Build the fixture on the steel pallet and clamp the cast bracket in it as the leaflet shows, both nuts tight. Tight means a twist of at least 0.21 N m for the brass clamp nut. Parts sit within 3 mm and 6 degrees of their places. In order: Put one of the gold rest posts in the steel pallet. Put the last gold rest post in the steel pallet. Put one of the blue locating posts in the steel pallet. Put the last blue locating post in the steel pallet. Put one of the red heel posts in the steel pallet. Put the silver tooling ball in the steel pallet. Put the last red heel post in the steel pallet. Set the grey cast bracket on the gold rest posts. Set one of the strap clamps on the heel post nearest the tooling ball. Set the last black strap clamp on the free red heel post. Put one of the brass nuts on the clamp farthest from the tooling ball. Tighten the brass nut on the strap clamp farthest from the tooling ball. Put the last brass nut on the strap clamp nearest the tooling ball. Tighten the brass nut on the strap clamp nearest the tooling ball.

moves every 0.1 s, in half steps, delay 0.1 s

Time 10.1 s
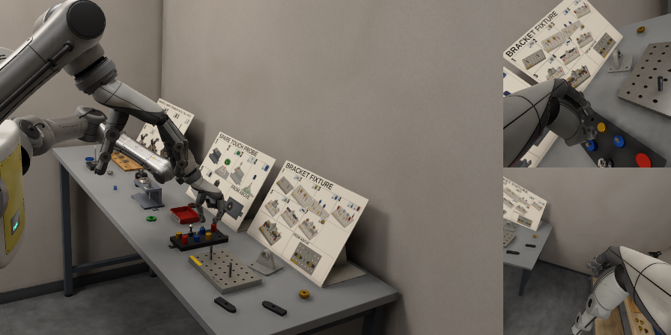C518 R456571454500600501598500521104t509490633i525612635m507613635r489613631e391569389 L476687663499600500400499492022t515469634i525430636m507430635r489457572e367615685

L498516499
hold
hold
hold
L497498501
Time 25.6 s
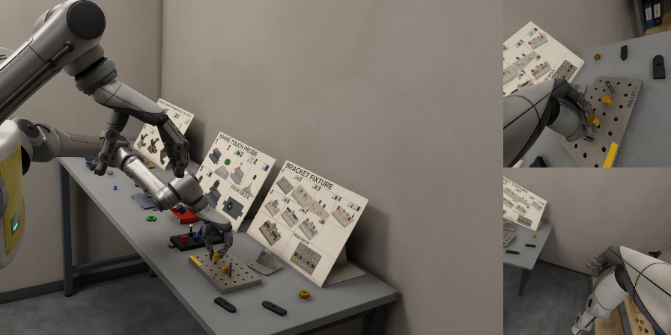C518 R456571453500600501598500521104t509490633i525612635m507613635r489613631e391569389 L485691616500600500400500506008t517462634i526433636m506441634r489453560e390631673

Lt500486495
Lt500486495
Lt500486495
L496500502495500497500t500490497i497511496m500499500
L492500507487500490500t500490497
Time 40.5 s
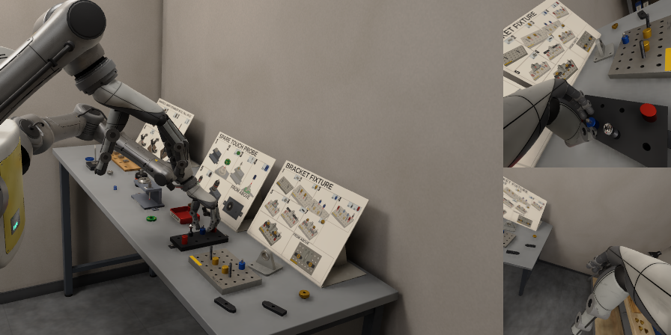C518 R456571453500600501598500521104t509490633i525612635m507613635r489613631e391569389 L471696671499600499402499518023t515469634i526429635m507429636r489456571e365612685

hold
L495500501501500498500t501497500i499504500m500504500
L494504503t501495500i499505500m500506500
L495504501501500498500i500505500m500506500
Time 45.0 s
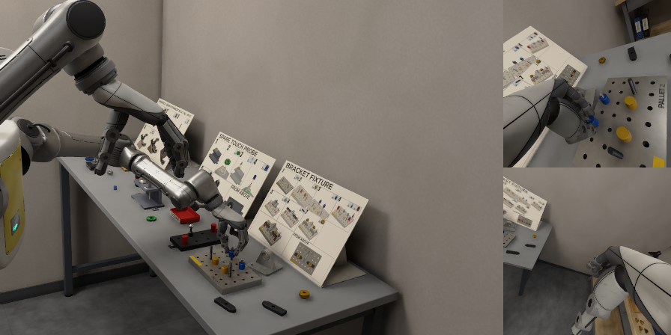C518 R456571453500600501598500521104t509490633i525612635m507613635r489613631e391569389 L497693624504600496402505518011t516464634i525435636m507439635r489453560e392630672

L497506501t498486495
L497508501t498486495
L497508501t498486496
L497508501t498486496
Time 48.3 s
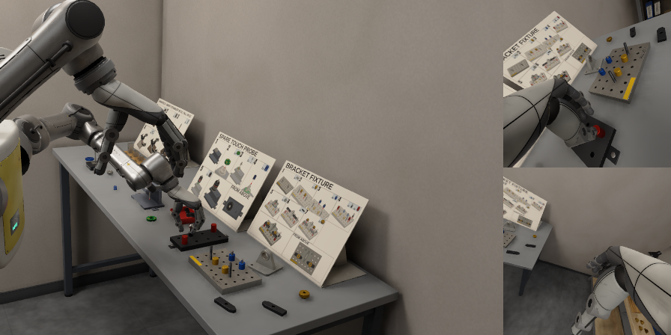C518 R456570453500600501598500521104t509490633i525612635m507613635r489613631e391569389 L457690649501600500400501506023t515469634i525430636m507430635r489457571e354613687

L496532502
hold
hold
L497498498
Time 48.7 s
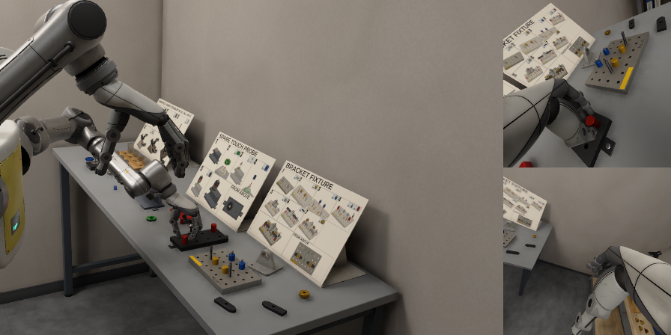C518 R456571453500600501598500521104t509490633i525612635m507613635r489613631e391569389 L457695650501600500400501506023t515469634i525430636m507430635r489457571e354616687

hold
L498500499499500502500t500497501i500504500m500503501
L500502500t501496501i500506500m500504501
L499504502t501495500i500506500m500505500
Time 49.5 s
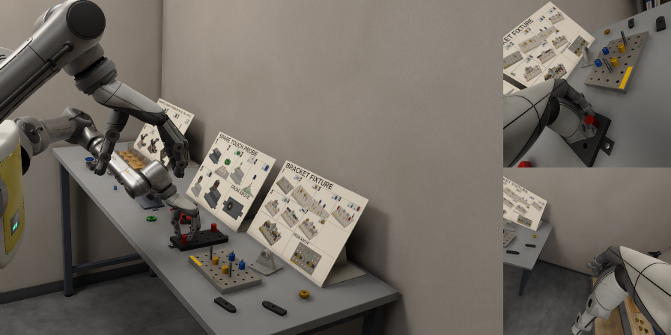C518 R456571453500600501598500521104t509490633i525612635m507613635r489613631e391569389 L457695650500600500400500506014t516466635i526434636m507438636r489457571e355616687

Lt502486496i499509498m499503498r500500497
Lt502484496i499509498m499504497
Lt502485496r500500497
L498488499t501486496i498509497r500500497
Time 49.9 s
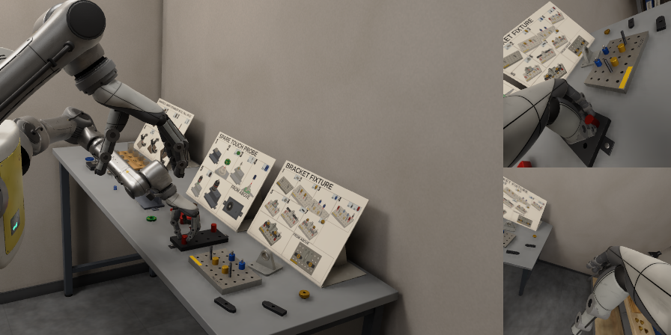C518 R456571453500600501598500521104t509490633i525612635m507613635r489613631e391569389 L457695650500600500400500506011t516464634i526435636m506439635r489457569e355616687

L498468499t501486496i498510497r500500497
L507446488t501486496i498511497r500500497
L521428468t501486496r500500497
L538428446t501485495r500499497
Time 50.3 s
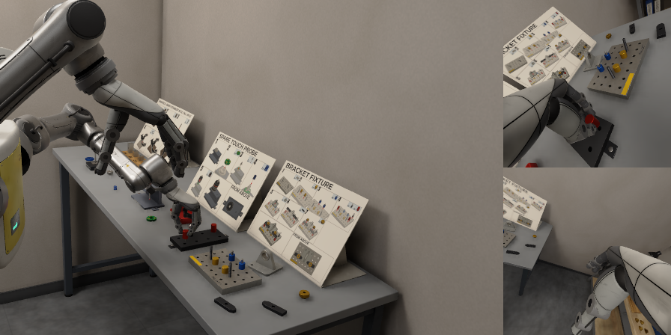C518 R456571454500600501598500521104t509490633i525612635m507613635r489613631e391569389 L458688648500600500400500506010t516463634i527435637m506439634r489457565e355613687

L552440426t501484495i497512496m500504499r500499497
L561456415t501483495i497513496
L563466412t501483495i496513495m500504498r500499498e597528473
L563476412t501483495
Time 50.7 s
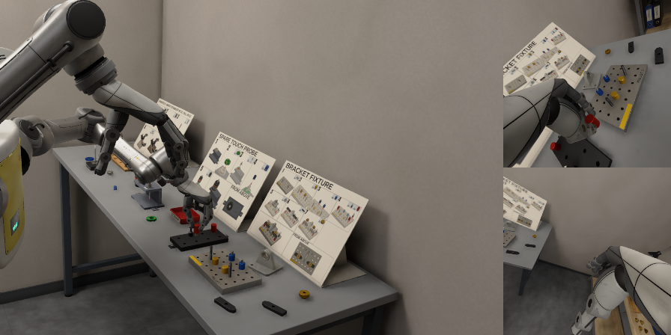C518 R456571453500600501598500521104t509490633i525612635m507613635r489613631e391569389 L471676631500600500400500506010t516463635i527435637m506439635r489455561e372616683

L562480409t501483494r500499499
L562486409t501483494i497514495r499498499
L562490409t501483494
L564496410t501483495
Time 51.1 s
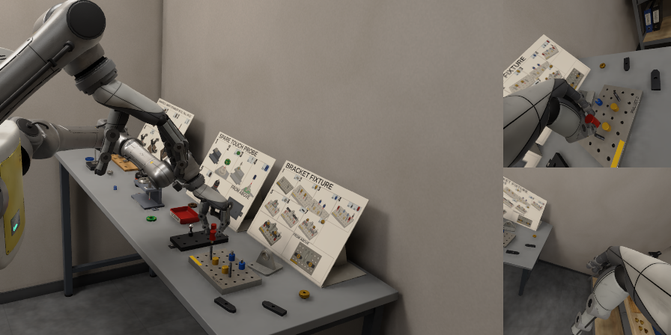C518 R456571453500600501598500521104t509490633i525612635m507613635r489613631e391569389 L483674615499600500400499506010t516463634i526434636m506440634r489453560e388621677

L564500410t501483495e593522431
L562512413t501483495e585522429
L555530421t501483494m500503499e571530430
L537550443t501483494
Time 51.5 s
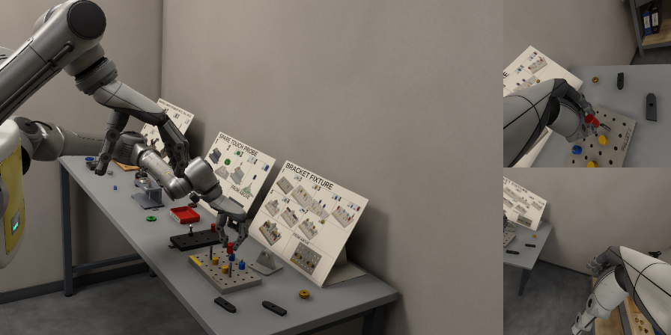C518 R456571453500600501598500521104t509490633i525612635m507613635r489613631e391569389 L497675596499600500400499506010t516463635i526434636m506440634r488453560e406626664

L517562475t501483494
L501564498t501483494
L496550507t501483494
L495528504t500483495
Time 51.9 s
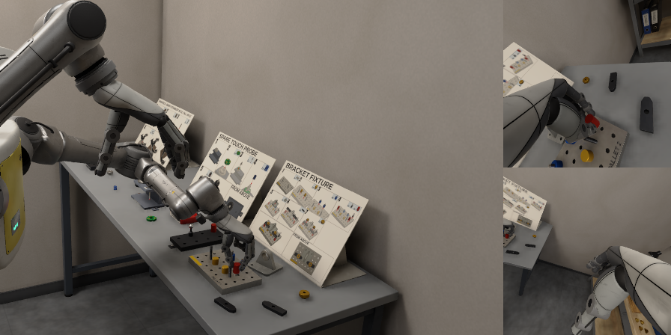C518 R456571453500600501598500521104t509490633i525612635m507613635r489613631e391569389 L501688591499600500400499506010t516463634i526434636m506439634r488453560e412634656

L497510501t500484495
Lt500483494
Lt500483494
Lt500483494
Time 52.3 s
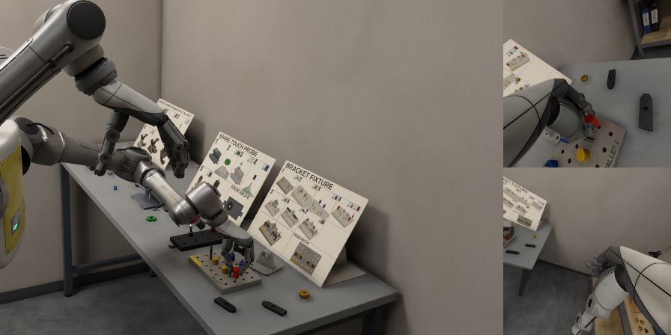C518 R456571453500600501598500521104t509490633i525612635m507613635r489613631e391569389 L501690590500600500400500506010t516463635i526434636m506439635r488453560e411636655

Lt500483495
Lt500483495
L496498502t500483495
Lt500483494i497515495
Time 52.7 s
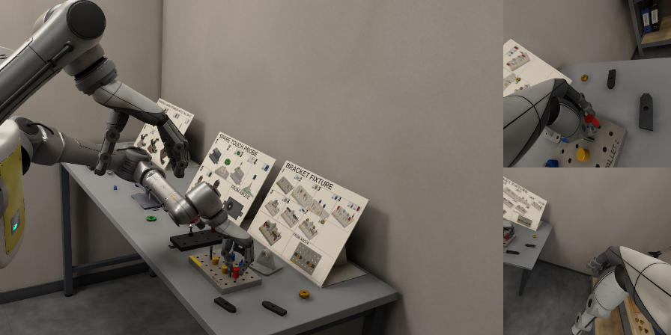C518 R456571453500600501598500521104t509490633i525612635m507613635r489613631e391569389 L500690591500600500400500506010t516463635i526434636m506439635r488453560e411636655

Lt500483494
Lt500483494
Lt500484495
Lt500484494
L495500504494500494500t499484494
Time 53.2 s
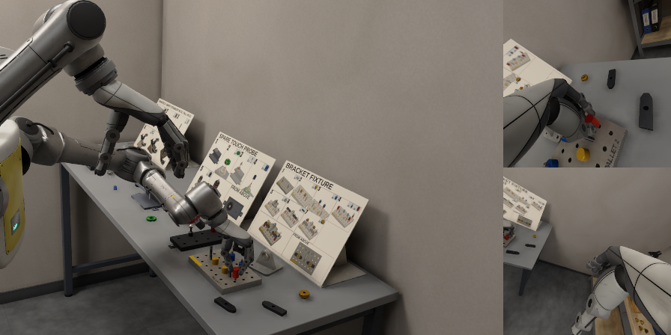C518 R456571453500600501598500521104t509490633i525612635m507613635r489613631e391569389 L500690591500600500400500506010t516463635i526434637m506439635r488453560e411636655

L493502505490500490500t499483494
L492504507492498491500t499483494m501502499
L495506504t499483495
L499506502498500499500t499483495
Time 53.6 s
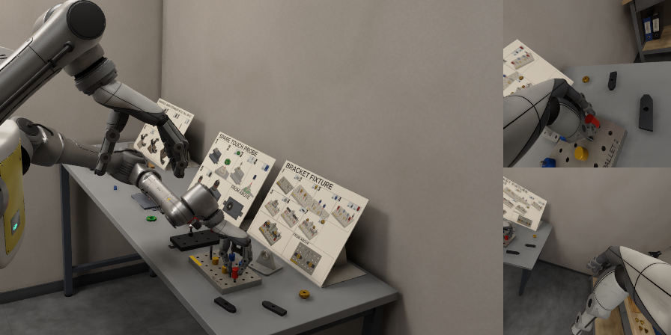C518 R456571453500600501598500521104t509490633i525612635m507613635r489613631e391569389 L500691591505600495400506505010t516463634i526435637m507439635r488453560e407640657

L500506500t499483495i497514495
L497504501t499483494
L497504501t499483495
L497506501t499488496i497512496m500501500
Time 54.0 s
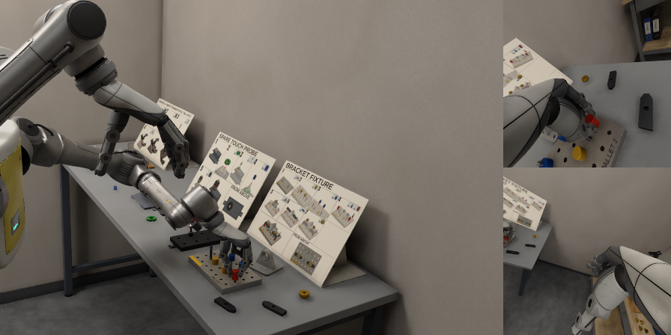C518 R456571453500600501598500521104t509490633i525612635m507613635r489613631e391569389 L500692591505600495400505505010t516463635i527435637m507439635r488453560e407640657

L497508501t499488496
L497508501t499488497i497513496
L497506501t499488496
L497504501t499488496
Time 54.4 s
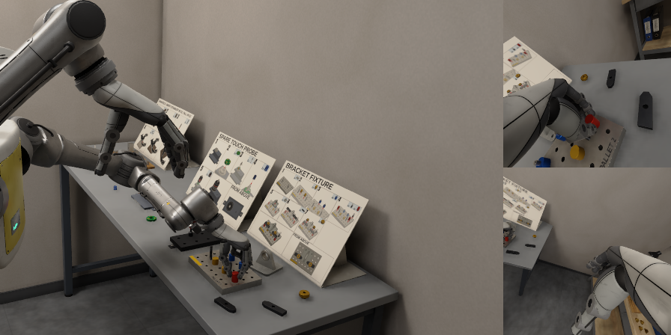C518 R456571453500600501598500521104t509490633i525612635m507613635r489613631e391569389 L500694591505600495400505505010t516464635i526435637m507439635r488453560e407642657

Lt499487496
Lt499487496
Lt499487496
Lt499491498i498510497
Lt500497499i499503499
Lt500501500i500499500m500499500
hold
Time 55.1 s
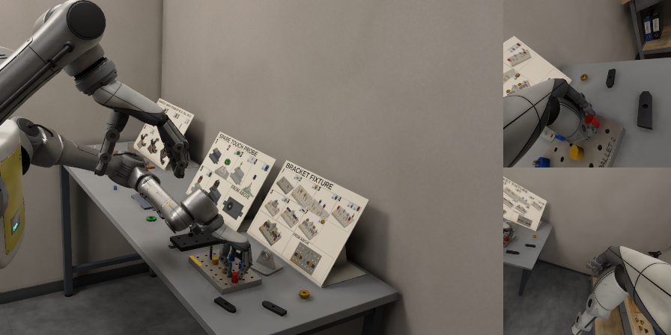C518 R456571453500600501598500521104t509490633i525612635m507613635r489613631e391569389 L500694591505600495400506505011t516464635i526434637m507439635r488453560e407642657

Lt500501500m500498500
Lt500501500i499500500m500498500
Lt500503499i499497499m500496500
Lt499505500i499493499m500492501r500502503
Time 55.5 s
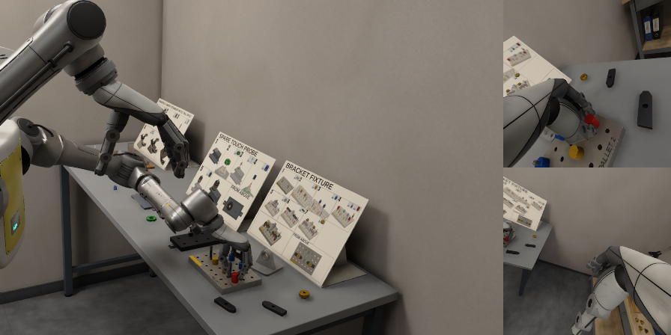C518 R456571453500600501598500521104t509490633i525612635m507613635r489613631e391569389 L500695591505600495400505505014t516466635i526433637m507437635r488453560e407642657

Li500495499r500501505
Lt500501500i500499499m500496500r501501506
L498494503r501501506
L498480503i500502500r500501505
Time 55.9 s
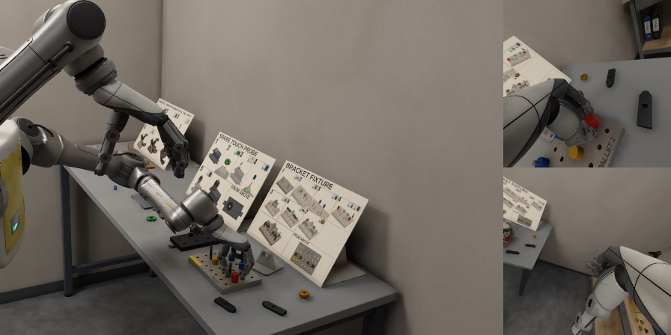C518 R456571453500600501598500521104t509490633i525612635m507613635r489613631e391569389 L500695591505600495400505505024t515469634i526428635m507430635r489454566e406642657

L495462504r500502504e507474508
L488444516r500501503e502460520
L481438537502498501500
L466452563502496501500
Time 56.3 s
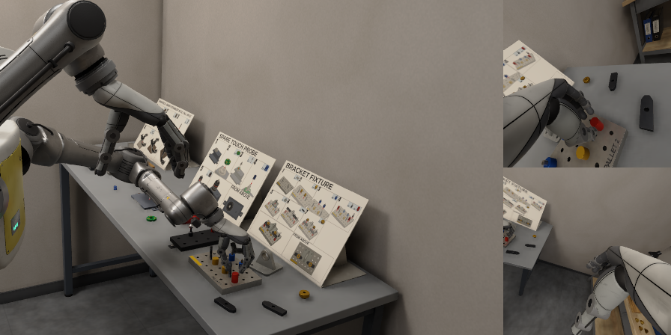C518 R456571453500600501598500521104t509490633i525612635m507613635r489613631e391569389 L499686593505600495400506505023t515469634i526429636m507430635r489456571e405635661

L454474587501496503500
L447490599501496503500
L446494601501496503500e429462556
L447496599502494504500
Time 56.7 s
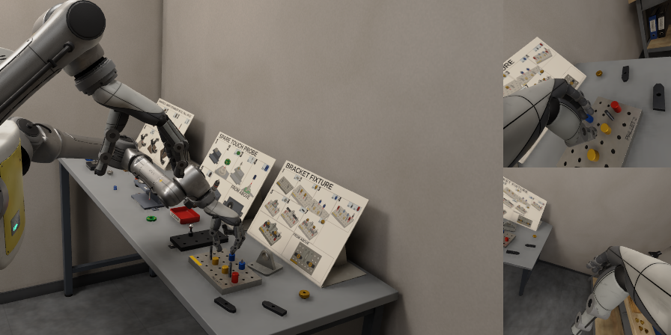C518 R456571453500600501598500521104t509490633i525612635m507613635r489613631e391569389 L491681608505600496400505502023t515469634i526430636m507430635r489456571e395630670

L448498597502494504500
L448498597
L447500599501496503500
L447502599502494504500
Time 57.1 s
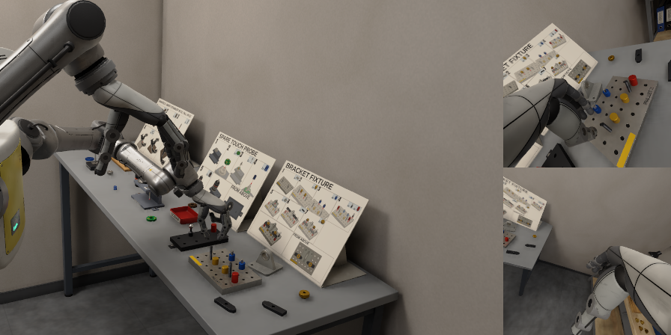C518 R456571453500600501598500521104t509490633i525612635m507613635r489613631e391569389 L479681631503600497400503499023t515469634i526430636m507430635r489456571e375620682

L448504597502494504500
L449506596502496501500
L449508596502496501500e440454516
L448518595502494504500
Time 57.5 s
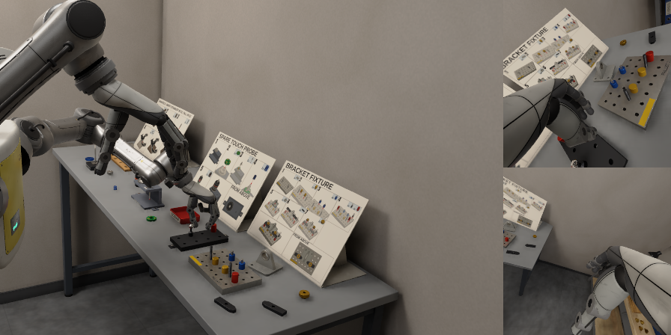C518 R456571453500600501598500521104t509490633i525612635m507613635r489613631e391569389 L470682649502600499400502496023t515469634i526430636m507430635r489456571e364614685

L454528584
L470548552
L489562519
L499556502
